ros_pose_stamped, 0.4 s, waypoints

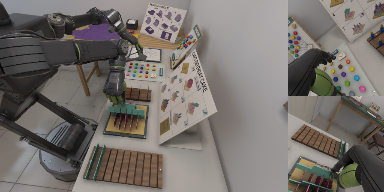R 508 -66 149, 15 -3 -99, 0 -100 3, 0, tips 15 37 124, 17 50 125, 7 44 66, -10 42 59, -21 41 54. L 431 326 161, -1 -1 -100, -99 -12 1, 96, tips 15 12 123, 21 -106 124, 4 -106 125, -13 -107 122, -28 -104 102. Base. Camera 667 -439 591, -13 70 -70, 97 22 5
right_pose: {position: {x: 0.5084, y: -0.0664, z: 0.1492}, orientation: {x: 0.997, y: 0.001, z: 0.073, w: 0.014}}
right_gripper: {position: 0.0000}
right_thumb: {thumb_x: 0.0153, thumb_y: 0.0371, thumb_z: 0.1244}
right_index: {index_x: 0.0169, index_y: 0.0498, index_z: 0.1250}
right_middle: {middle_x: 0.0067, middle_y: 0.0445, middle_z: 0.0662}
right_ring: {ring_x: -0.0101, ring_y: 0.0416, ring_z: 0.0591}
right_little: {little_x: -0.0214, little_y: 0.0407, little_z: 0.0536}
left_pose: {position: {x: 0.4311, y: 0.3260, z: 0.1606}, orientation: {x: 0.750, y: -0.662, z: 0.003, w: 0.007}}
left_gripper: {position: 0.0960}
left_thumb: {thumb_x: 0.0150, thumb_y: 0.0120, thumb_z: 0.1231}
left_index: {index_x: 0.0211, index_y: -0.1057, index_z: 0.1242}
left_middle: {middle_x: 0.0040, middle_y: -0.1062, middle_z: 0.1253}
left_ring: {ring_x: -0.0126, ring_y: -0.1069, ring_z: 0.1215}
left_little: {little_x: -0.0282, little_y: -0.1044, little_z: 0.1022}
base: {forward: 0.0000, left: 0.0000, turn_left: 0.000}

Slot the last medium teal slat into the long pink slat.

right_pose: {position: {x: 0.5085, y: -0.0654, z: 0.1246}, orientation: {x: 0.997, y: 0.001, z: 0.074, w: 0.015}}
right_thumb: {thumb_x: 0.0169, thumb_y: 0.0442, thumb_z: 0.1224}
right_index: {index_x: 0.0169, index_y: 0.0478, index_z: 0.1241}
right_middle: {middle_x: 0.0067, middle_y: 0.0445, middle_z: 0.0661}
right_ring: {ring_x: -0.0104, ring_y: 0.0412, ring_z: 0.0589}
right_little: {little_x: -0.0213, little_y: 0.0401, little_z: 0.0543}
left_pose: {position: {x: 0.4311, y: 0.3264, z: 0.1604}, orientation: {x: 0.750, y: -0.662, z: 0.003, w: 0.007}}
base: {forward: -0.0002, left: 0.0002, turn_left: 0.000}
